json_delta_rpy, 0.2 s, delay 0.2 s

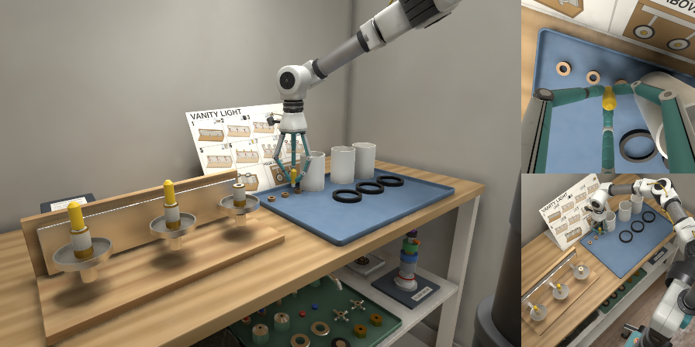R 604 -387 61, 1 0 -100, -41 -91 0, 13, tips 0 -12 199, 11 7 199, -12 7 199. Base. Camera 36 349 369, 66 -69 -30, -73 -68 -3

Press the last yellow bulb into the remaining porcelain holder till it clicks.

{"arm": {"position": {"x": -9.8, "y": 35.5, "z": 27.4}, "rotation": {"roll": -0.1, "pitch": 0.1, "yaw": -1.5}, "grip": 0.00}}
